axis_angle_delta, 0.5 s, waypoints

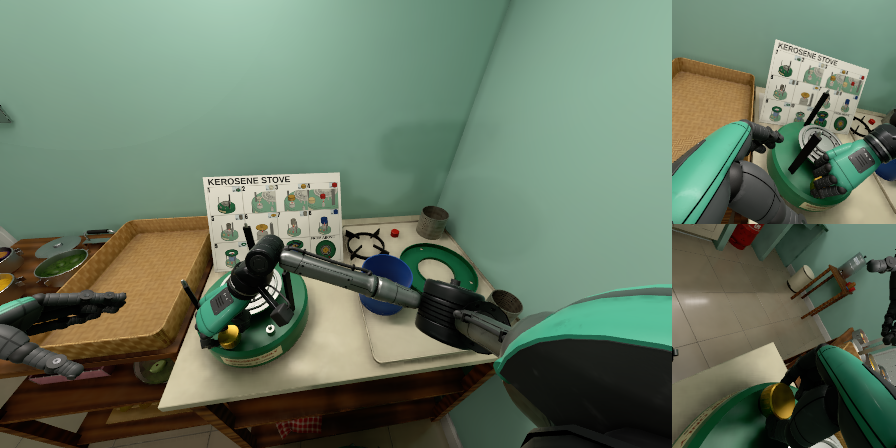R 401 68 104, 16 5 -99, -21 98 1, 22, tips 15 22 124, 15 73 126, 7 43 73, -10 41 65, -21 39 58. L 401 219 241, -15 -79 -59, -99 11 10, 96, tips 15 12 123, 21 -106 124, 4 -106 125, -13 -107 122, -28 -104 102. Base. Head -23 35. Camera 109 -35 579, 72 -33 -61, -40 -92 2

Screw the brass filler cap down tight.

right position: 0.0 0.2 -0.1; rotation: -0.01 0.01 -1.00 58.2; gripper: 0.6; thumb: 0.2 2.1 -0.5; index: 0.2 -2.3 -0.6; middle: 0.0 0.0 -0.6; ring: 0.0 0.0 -0.6; little: 0.0 0.1 -0.5
left position: 0.0 0.0 0.0
base: 0.0 0.0 0.0
